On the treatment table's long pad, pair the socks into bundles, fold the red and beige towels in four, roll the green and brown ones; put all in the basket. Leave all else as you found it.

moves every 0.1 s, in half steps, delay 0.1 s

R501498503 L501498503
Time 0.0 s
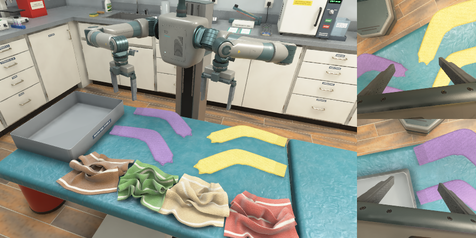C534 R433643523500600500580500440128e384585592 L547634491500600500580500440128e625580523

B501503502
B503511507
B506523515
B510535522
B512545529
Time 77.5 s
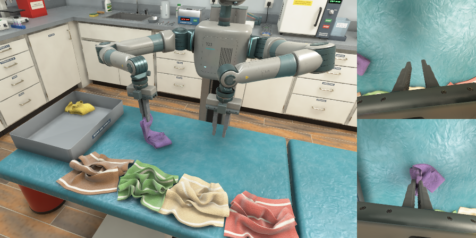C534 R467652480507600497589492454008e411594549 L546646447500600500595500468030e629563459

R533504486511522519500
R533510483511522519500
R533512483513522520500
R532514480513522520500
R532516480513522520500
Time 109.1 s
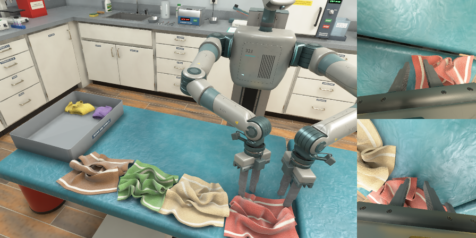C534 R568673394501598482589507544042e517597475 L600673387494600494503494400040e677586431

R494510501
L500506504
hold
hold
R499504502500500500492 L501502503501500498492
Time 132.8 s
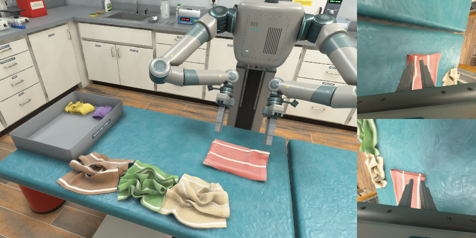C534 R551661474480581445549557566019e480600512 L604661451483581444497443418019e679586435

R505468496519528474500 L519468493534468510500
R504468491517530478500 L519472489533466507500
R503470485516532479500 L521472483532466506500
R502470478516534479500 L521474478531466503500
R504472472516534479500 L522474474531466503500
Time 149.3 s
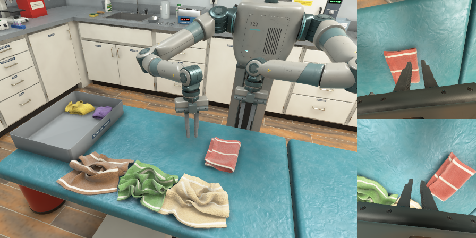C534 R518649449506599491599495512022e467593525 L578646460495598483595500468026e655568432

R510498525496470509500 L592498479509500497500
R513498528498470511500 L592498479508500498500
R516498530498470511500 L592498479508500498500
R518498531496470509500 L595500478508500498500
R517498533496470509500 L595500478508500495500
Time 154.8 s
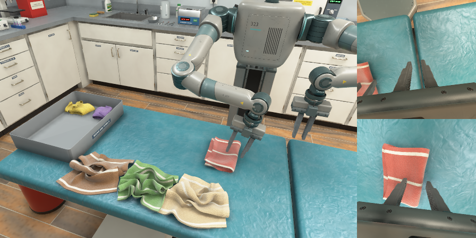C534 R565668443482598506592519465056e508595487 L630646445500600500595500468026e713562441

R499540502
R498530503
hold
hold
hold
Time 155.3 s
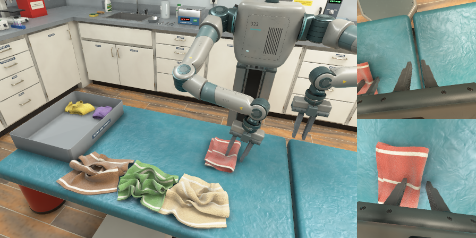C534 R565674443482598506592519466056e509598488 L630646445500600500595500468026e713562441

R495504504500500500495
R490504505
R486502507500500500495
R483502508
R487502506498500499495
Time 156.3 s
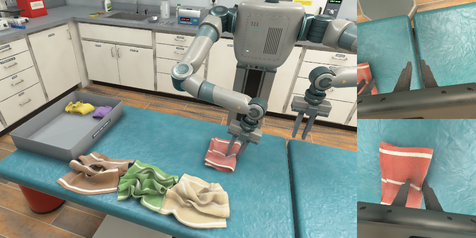C534 R563674444481598507592520466032e507598489 L630646445500600500595500468026e713562441

R499504502499500497495
hold
R499504502498500499495
hold
R499504502500500500495
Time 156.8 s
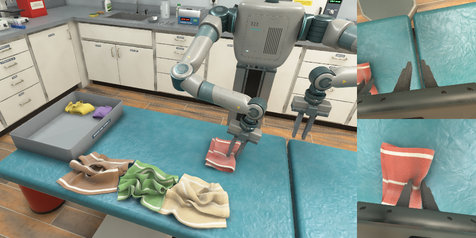C534 R563674444481598506592520466024e507598489 L630646445500600500595500468026e713562441

hold
R498506503500500500495
hold
R498506503498500499495
R498502503
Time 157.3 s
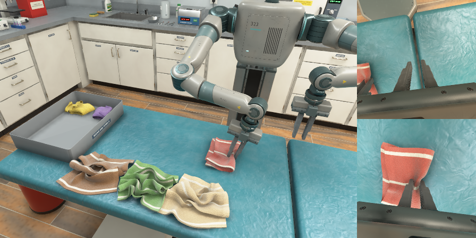C534 R563674444481598506592520466017e507598489 L630646445500600500595500468026e713562441

R498490503499500497500
R498472503499498494500
R498446503500496493495
R498424503499496490500
R496408502498496489496e468454498
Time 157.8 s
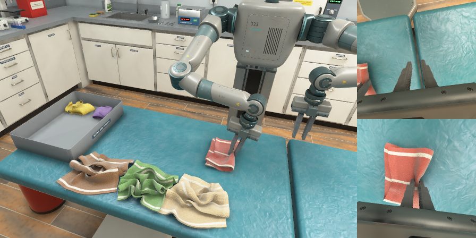C534 R563667444484599506593517467013e504595489 L630646445500600500595500468026e713562441

R491402503497496491500
R481400504497498491500
R471402508498498492500
R461406508498500492497
R456412509498500492500e447438516
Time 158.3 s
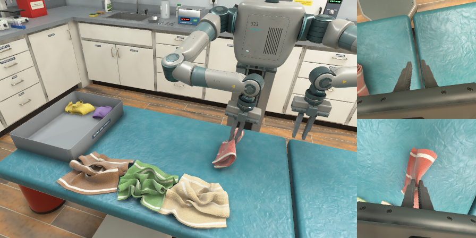C534 R560650444490599503594511468010e498588490 L630646445500600500595500468026e713562441

R450420511498500492500e442428520
R446426510e442432524
R441432514499500494500e442446531
R435436515499500494500
R428438515499500494500
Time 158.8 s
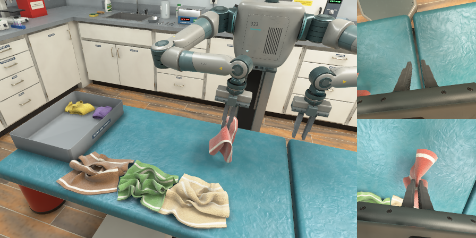C534 R550635446494600502595506468010e487576494 L630646445500600500595500468026e713562441

R421442515499500494500
R414446518499500494500
R409454520499500494500
R417462518499500494500
R431470515
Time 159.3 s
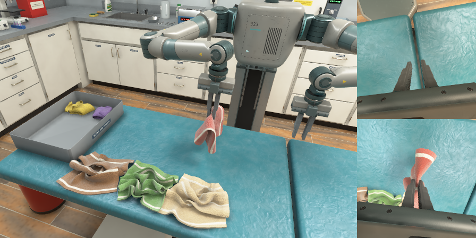C534 R534625449498600501595502468010e474569505 L630646445500600500595500468026e713562441

R455482511499500497500
hold
hold
hold
hold
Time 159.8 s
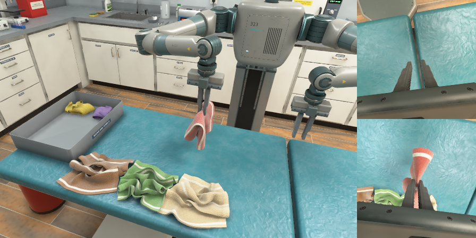C534 R527622451500600500595500468010e469568511 L630646445500600500595500468026e713562441

hold
hold
R498498503
hold
hold
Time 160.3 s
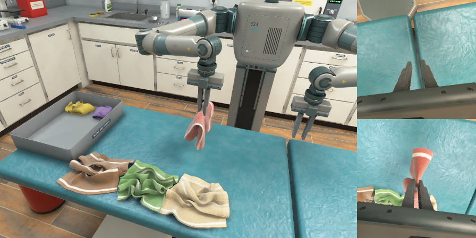C534 R526622451500600500595501468010e469568511 L630646445500600500595500468026e713562441

hold
hold
hold
hold
hold
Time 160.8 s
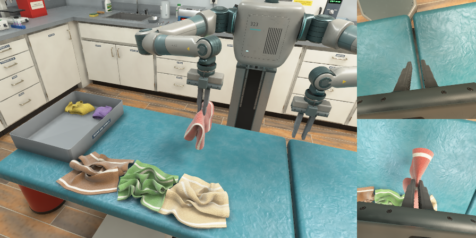C534 R526622451500600500595501468010e469568512 L630646445500600500595500468026e713562441

hold
hold
hold
hold
hold
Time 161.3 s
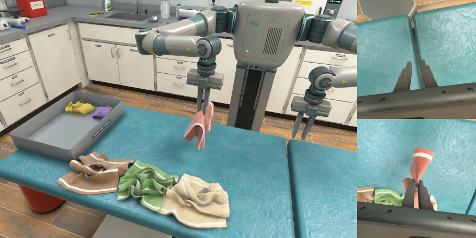C534 R526622451500600500595501468010e469568512 L630646445500600500595500468026e713562441

B500498500
B500490500
B501477500
B502464501
B503453501
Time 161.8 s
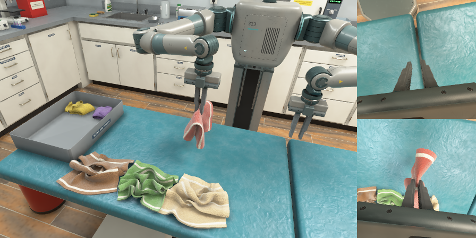C534 R521622452499600501595501468010e464568513 L625646447499600500595501468026e709562442

R492500505499500497500 B503444500
B503438500
B503436501
R503498502 B503437501
B502440501
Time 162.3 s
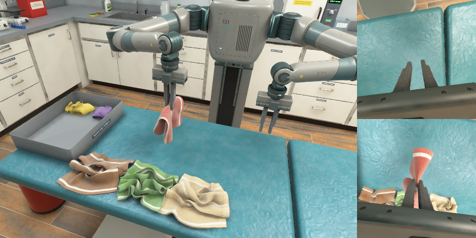C534 R487622462500600500595500468010e429568522 L591646456500600500595500468026e675562452

B502446500
B502456500
B502467500
B501480500
hold
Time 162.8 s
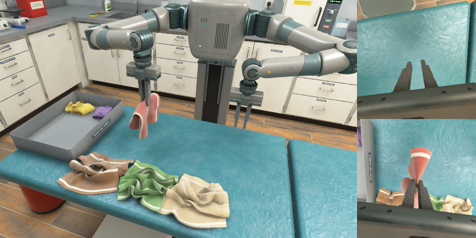C534 R467622467500600500595500468010e411568527 L571646462501600500595499468026e656562458

hold
B500500500
hold
hold
hold
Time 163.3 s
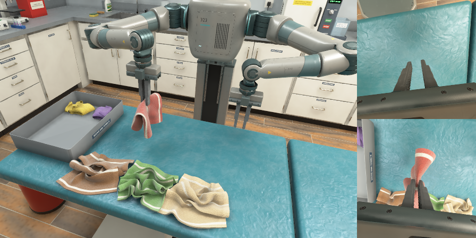C534 R467622467500600500595500469010e409568528 L571646462500600500595500468026e654562458

hold
hold
R483492504
R459488504501500503500
R429482506503500507500
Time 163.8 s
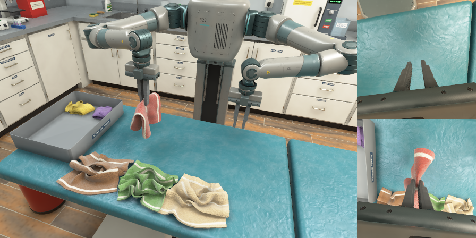C534 R465622467500600500595500469010e408568528 L571646462500600500595500468026e654562458

R409478508503500509500
R396474509502500511500e472460536
R389474509502500511500e469452540
R387474508503500514500e473456538
R386478510504500512500e474468536
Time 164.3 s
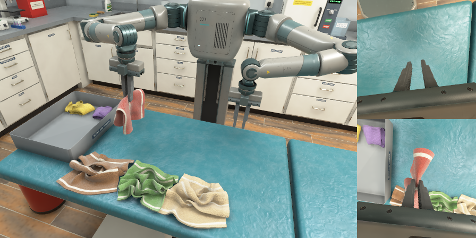C534 R445617469493600503595508469010e402561537 L570646462500600500595500468026e654562458

R387480508504500512500
R386484510503500514500
R387486508503500514500
R387490508503500514500
R387496508503500514500
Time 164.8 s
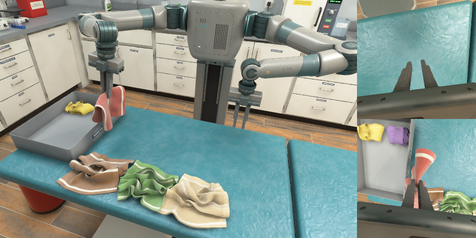C534 R424615470485599505594515469010e398557543 L570646462500600500595500468026e654563458

R386498507505500515500
R384498506505500515500e491490518
R382498505505500515500e493488515
R381498507504500517500
R381498507504500517500
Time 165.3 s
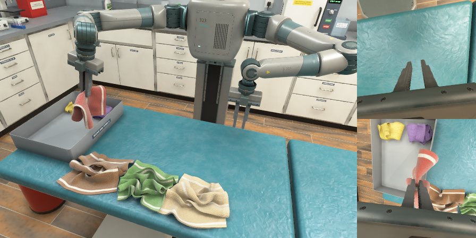C534 R399615472476597509592525469010e395556549 L570646462500600500595500468026e654562458

R382498505504500517500
R382498505504500517500
R385500504505500515500
R387500505505500515500
R389500506504500517500e501498491
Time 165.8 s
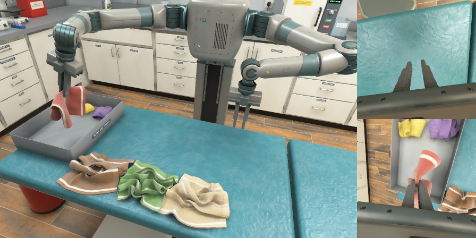C534 R376615473468594512589534470010e395555550 L570646462500600500595500468026e654562458

R390500508504500517500e504498493
R393500507504500517500e507498490
R395504508504500517500e509500487
R394516510504500517500
R393532511504498517500
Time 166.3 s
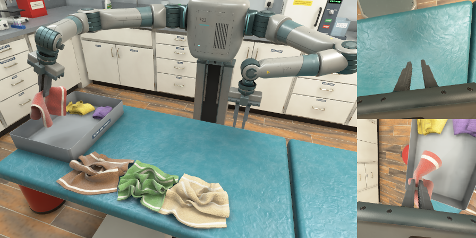C534 R356616474460590514586543471010e395555549 L570646462500600500595500468026e654562458

R397552512504498517500
R407570511504498517500
R430582509505500515500
R454588508503500514500
R475584505502500511500
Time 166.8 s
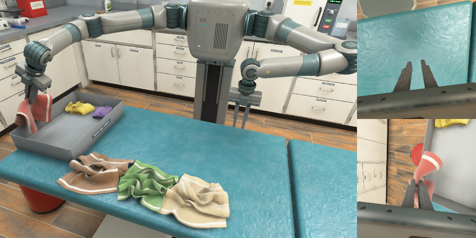C534 R337628476451586517581551473010e397560546 L570646462500600500595500468026e654562458

R490574505501500510500
R495550504
R501526503
hold
hold
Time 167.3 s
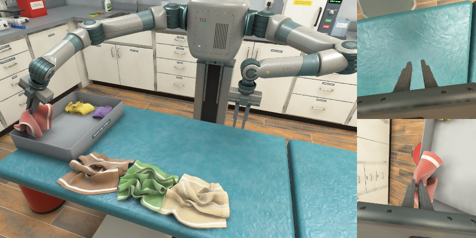C534 R335640477447583518579555473010e398568544 L570646462500600500595500468026e654562458

R503498502501500503500
hold
hold
hold
hold
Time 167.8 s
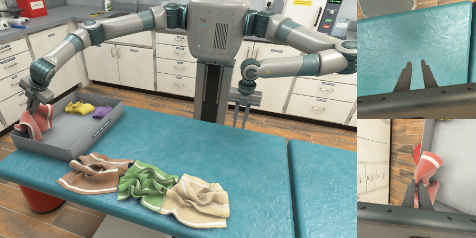C534 R335640477447583518578556473010e398568544 L570646462500600500595500468026e654562458

hold
hold
hold
hold
hold
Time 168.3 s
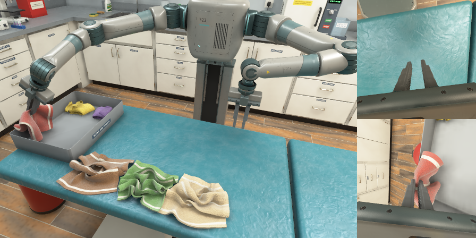C534 R335640477447583518578556473010e398568544 L570646462500600500595500468026e654562458

hold
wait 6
R507506500
R513516499
R522528495
R529534492
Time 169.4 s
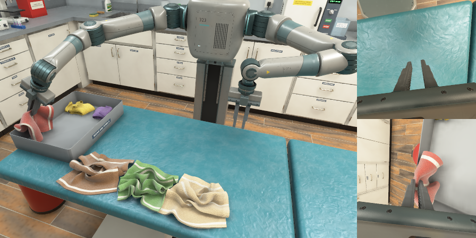C534 R336642476447583518578556473010e399568544 L570646462500600500595500468026e654562458

R538536489501500503500
R544536488
R546536487
R545536489501500503500
R545538489
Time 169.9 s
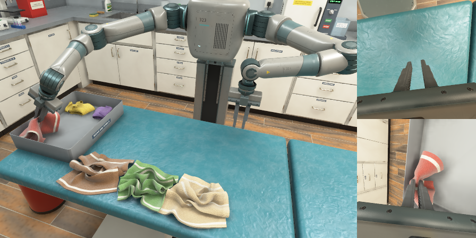C534 R344651473446582518578557473010e401573542 L570646462500600500595500468026e654562458

R543540489
R541542488
R540542490
R540544490
R539544492
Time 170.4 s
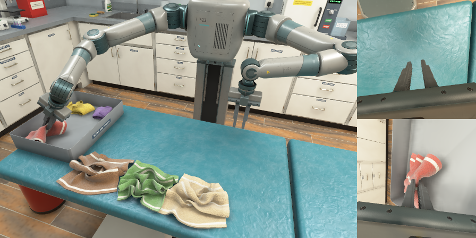C534 R352659471446582518578557474010e403578539 L570646462500600500595500468026e654562458

R537544491
R536544492499500497500e521522478
R532538492e520518477
R525532495
R516520498
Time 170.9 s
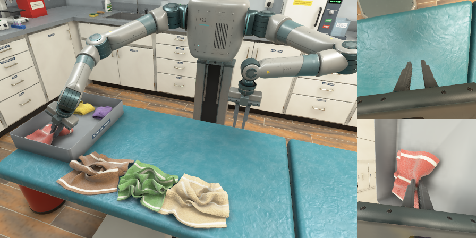C534 R358668469446583518578556474010e406582536 L570646462500600500595500468026e654562458

hold
hold
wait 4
R504496500
hold
hold
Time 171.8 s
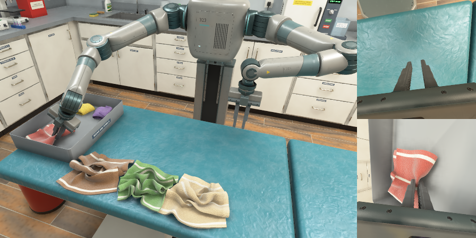C534 R359669468447583518578556474010e407583536 L570646462500600500595500468026e654562458

hold
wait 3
R502496501498500496526
R504494500497500493500
R504494500497500493500
hold
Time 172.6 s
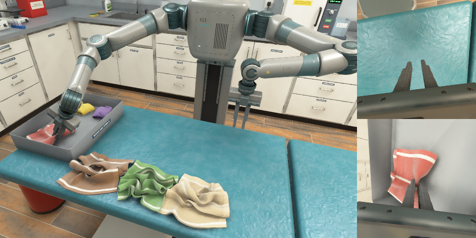C534 R360669468448584517579554473010e406583536 L570646462500600500595500468026e654562458

hold
hold
hold
hold
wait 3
R513484499498500492500
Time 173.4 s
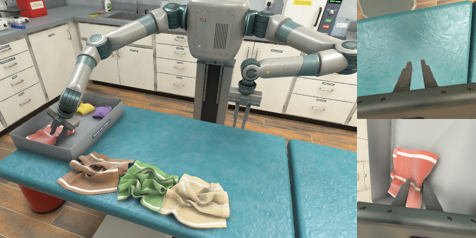C534 R360669468449585517580553473036e406582536 L570646462500600500595500468026e654562458

R522468495495500485500
R528442494491498477500
R527422496487496472500
R520406499482496472500
R516400501481492471500
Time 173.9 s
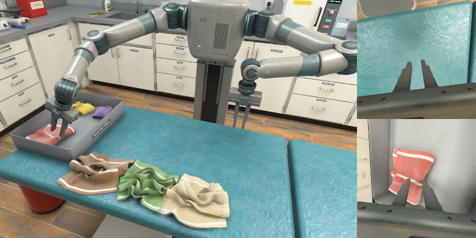C534 R364658467461592510587540471036e401576543 L570646462500600500595500468026e654562458

R518400505481482474500e459450559
R523402505483472475500
R526414507485470479500
R525430509488472482500
R519454508
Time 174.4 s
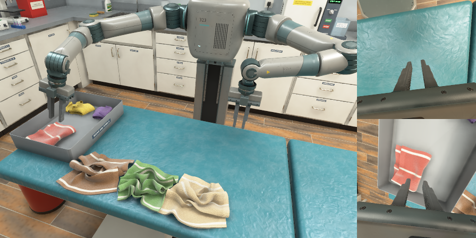C534 R367642467475597496595524480036e394569554 L570646462500600500595500468026e654562458

hold
hold
hold
hold
hold
R525498502501494498504 L500498496500502500514
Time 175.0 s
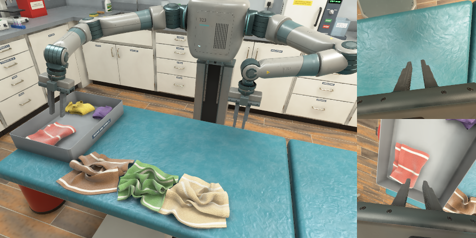C534 R369638468479597492597520485036e392567558 L570646462500600500595500468026e654562458

R550498499500488496500 L499498490500506500500
R586498496502480494500 L499498480500510500500
R611498494501474491500 L497500475500514500500
R627496492501470491500e504500486 L496500469500514500500
R635498490502468489500 L493500467499516502500
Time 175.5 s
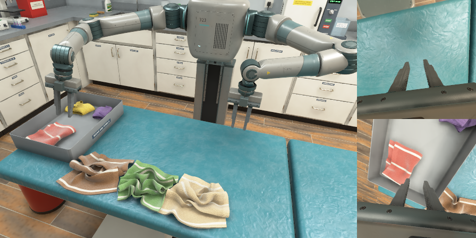C534 R379638467482598491598517494040e392567559 L570646460500600500593500464040e653562458

R635498487502468489500 L492498464499516502500
R634498484503468488500 L491500463499516502500
R632498481505468489500 L490500460500516500500
R633498474504466491500 L490500460500516500500
R632498469501468491500 L488500459499518502500
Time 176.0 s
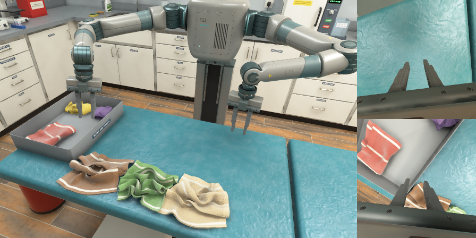C534 R408638463492599490598510518040e395569552 L568646452500600500588500453040e651562457

R632498466500468493500e531508437 L487500458499520502500
R629498462500470496500e537504429 L485500457498520503500
R630500461499470497500 L483500456498522503500
R630502458499470497500 L483500453498522503500
R631504456498470496500 L482500450498524503500
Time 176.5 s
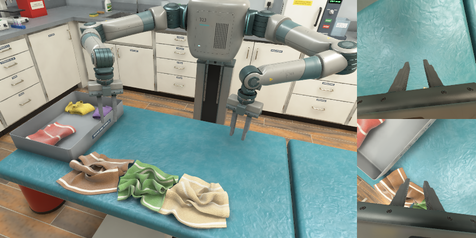C534 R434638455498599489592506539040e401570539 L565646443499600500581501442040e648562456

R630506453498470496500 L479502448498524503500e478498490
R630508453499472497500 L479502448497524505500e473500490
R630508453498472499500 L477504447497522505500e473500490
R629510452498472499500 L475504446497522505500
R626512453497470498500 L475506446498522503500
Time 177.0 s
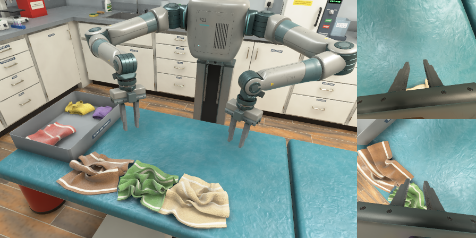C534 R456640446501599489584505555040e410572526 L561647434496600500572503430040e644562454

R624514452498470496500 L473506447498524503500
R621516452498470496500e584514426 L471506445498524503500
R620518451497470498500e587512428 L471506445498524503500
R617518452497472498500e588512433 L472508444497524505500
R613520451497472498500e591514437 L473510447497524505500
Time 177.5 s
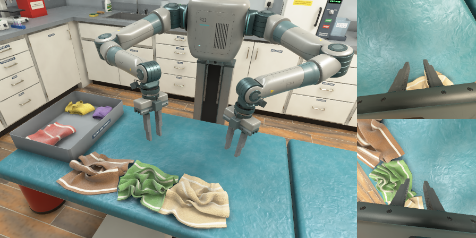C534 R481643436505599489571504570040e425575512 L555649422494600500560504420040e638563452

R607530448498472496500e594520444 L471518445494526506500
R602542445496470495500e596524448 L468528446493526507500
R597556442494470494500e600534453 L464540446493528510500
R592566438494470494500 L463548447493528510500
R579564444494474494500 L465548451495526508500
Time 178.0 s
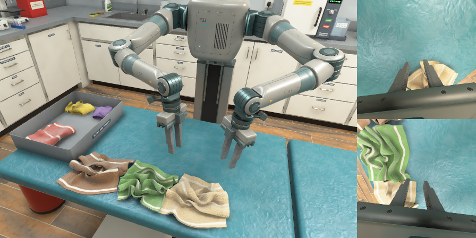C534 R502650425510599489555504583040e443578500 L549653411489599499544504410040e630567451

R561554454495478497500 L470542462496520507500
R537536472 L482526476495514504500
L489512491
hold
R500500500498500499500
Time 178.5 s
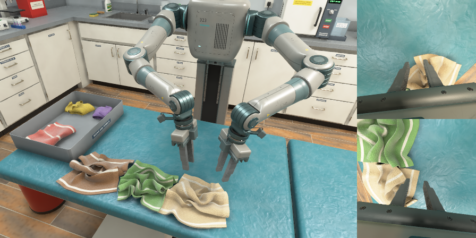C534 R514660416514598488544505590040e458584495 L544661404485599499531503405040e624573450

R499498502
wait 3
R498498503
L498496503
R496498502
hold
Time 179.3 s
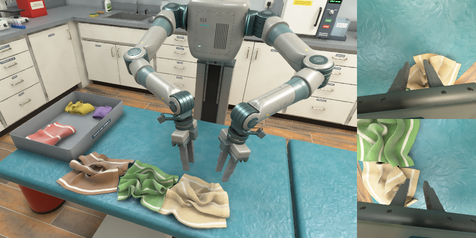C534 R514661416514598488544505590040e458584495 L544661404485599498531503405040e624573450

R498498503
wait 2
R498508503 L492508505497490498500
R498520503497502501500 L485518505492482495500
R497534505496502502500 L482532505488476492500
R495542504 L482540502487474491500e468510498
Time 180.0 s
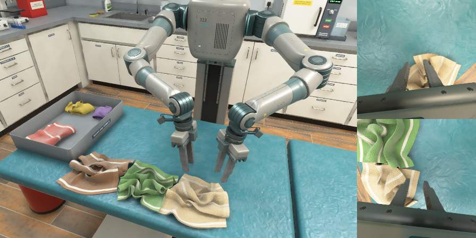C534 R513663416514598487544506589040e458586496 L542664404487599494538499408040e622573450

R494548501 L488548500490478493500
R495550497499502502500 L496550495493486496500
R497540498 L499538494
hold
hold
